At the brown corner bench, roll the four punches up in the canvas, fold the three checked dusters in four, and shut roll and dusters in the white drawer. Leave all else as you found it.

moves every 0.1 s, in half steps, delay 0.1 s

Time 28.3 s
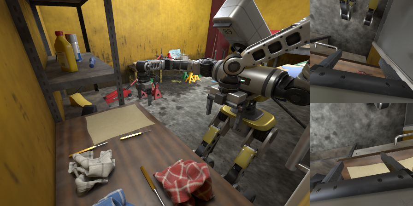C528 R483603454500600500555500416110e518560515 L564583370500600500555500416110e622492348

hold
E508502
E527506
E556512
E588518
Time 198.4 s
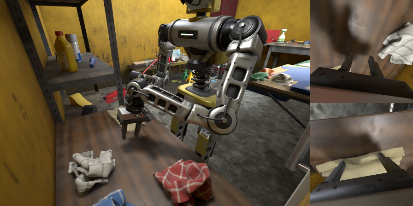C528 R467610425483598489564502423099e510580490 L473600368479598497416480450044e549566346

hold
hold
R500504500
R502504501
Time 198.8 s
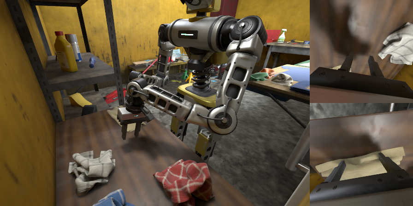C528 R466611425483598489564502423099e509580490 L473600368479598497416480450044e549566346

R504504505500502500500
R507504507500504500500
R511504509
R512506507503504499500
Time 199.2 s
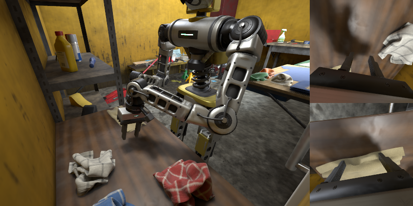C528 R467611425483598488563501422099e511580491 L473600368479598497416480450044e549566346

R510506506503506499500
R510506506500506500500
R511508509500504500500
R511506509503504499500
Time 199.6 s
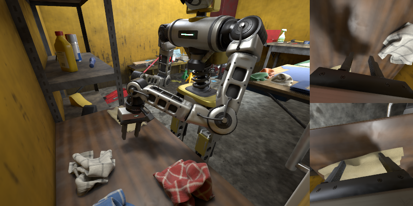C528 R469611426483598488560501420099e513580492 L473600368479598497416480450044e549566346

R511506509503506499500
R511508509
R511508509501504498500
R511508509503506499500
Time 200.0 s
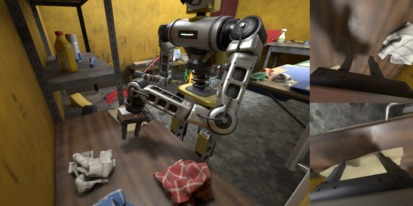C528 R471611428483598488557500418099e515580493 L473600368479598497416480450044e549566346

R509506508
R511508509503504499500
R511508509501504498500
R511508509503504499500
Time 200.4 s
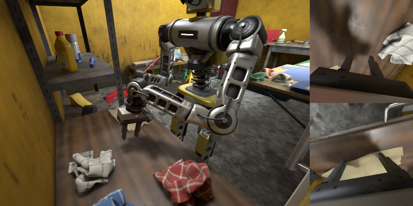C528 R473611429483598488553499415099e518580494 L473600368479598497416480450044e549566346

hold
hold
hold
hold
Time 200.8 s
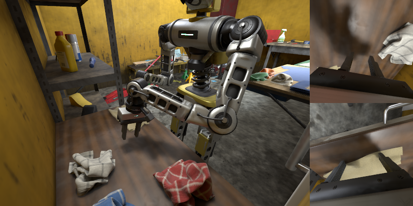C528 R474611430482598488552499415099e519580495 L473600368479598497416480450044e549566346

hold
R503500502500502500500
R503490502500504500500
R500480500499506502500
R498474499498510503495
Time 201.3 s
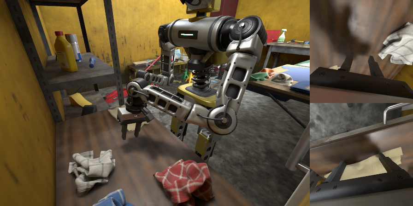C528 R474610430482598488551499414099e519580495 L473600368479598497416480450044e549566346

R499478502496518502500
R498482503496526500490
R495486504494532499500
R492488505494534499493
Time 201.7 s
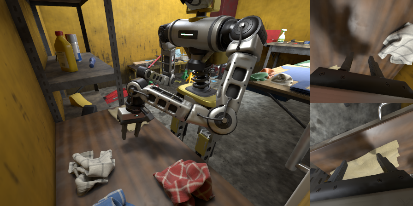C528 R474605430479597488536496407088e522581491 L473600368479598497416480450044e549566346

R490490508494534499500
R488492512494534499493
R488492512493534500500
R487492513493534500493
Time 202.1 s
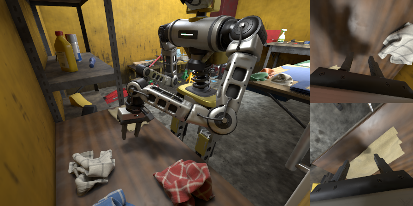C528 R472603432478597489514491401074e525581489 L473600368479598497416480450044e549566346

R487494513494534499500
R484496514494534499494
R484496514494534499500
R487496513494534499496
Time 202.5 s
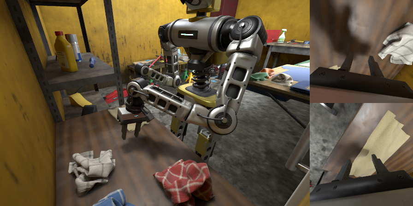C528 R469602435476596490487486402061e529581485 L473600368479598497416480450044e549566346

R487498513494534499500
R487498513494534499497e501500494
R487498513494534499500e496500495
R484498514494534499496e492502498
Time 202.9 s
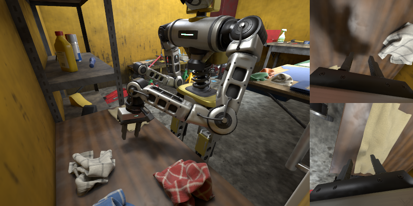C528 R466601438474596491462482409054e531581481 L473600368479598497416480450044e549566346

R485500512495534497500e487502499
R484500514495534497497e489502495
R484498514495534497500e493500493
R484498514496532500500e495500490
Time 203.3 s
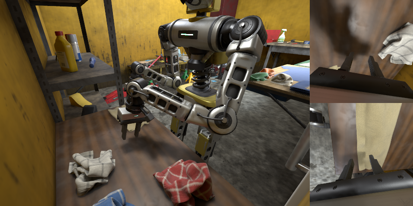C528 R463601441474596494440479423047e529581480 L473600368479598497416480450044e549566346

R485500512496526500500e494502494
R490502508497520498500e491502499
R495500504
R499500502
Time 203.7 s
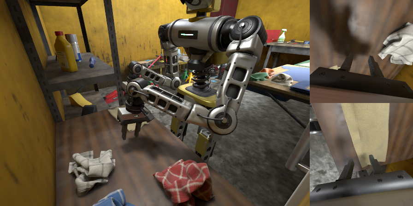C528 R460601443475597496425478438047e528582479 L473600368479598497416480450044e549566346

hold
hold
R500500500500502500494 L503500518502500501497
R500502500498502499485 L507502537503500502500
R498504499498504496500 L514504558506498501491
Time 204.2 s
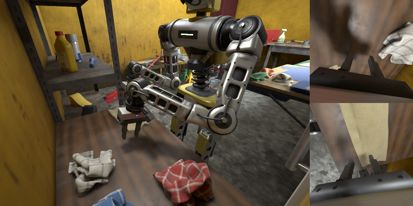C528 R460601444475597496424478439040e527581479 L473600370479598497416480449041e550566347

R498506499498504496491 L515506570508498502482
R497506498498504496500 L515506575508500502500
R496508500498504496493 L518508574508500502493
R496508500498504496500e491502499 L519508573508498502500
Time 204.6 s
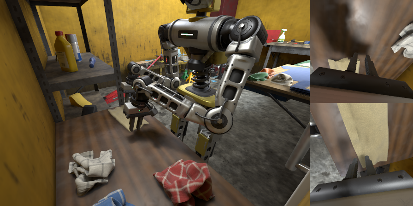C528 R459602443477597495422479442023e527582478 L476601384477597502417482448023e550570353

R497508498499504494494e485502505 L519510568507498500493
R496510500501504494500 L520510571506500499500
R496512500502504492497 L520512571506500499500
R496512500502504492500 L521512562507500497500
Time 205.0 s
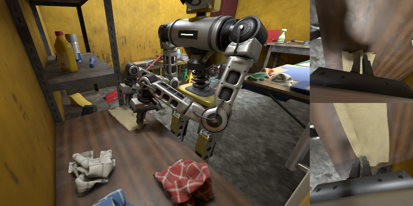C528 R458604443481598496419482444009e525582478 L480603400477597507417484446008e551574360

R496512500502502492495 L516512550507498497492
R497512501 L511514532
R500514500501502498500 L504514517
R503516499501502498500 L503516507
